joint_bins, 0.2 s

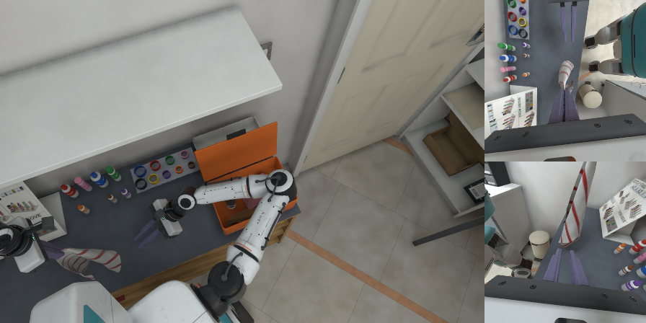R joints 80 73 -100 127 121 -31 -56, 368 -93 158, 13 82 -56, 99 -15 0, 20. L joints 128 22 -99 88 125 -97 -28, 420 74 367, 0 0 -100, -100 6 0, 2. Torso joints 357. Base. Camera -14 -242 1281, 31 -26 -91, -65 -76 -1

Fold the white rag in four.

128 121 126 129 122 133 135 40 132 127 121 128 132 133 147 6 129 128 128 128
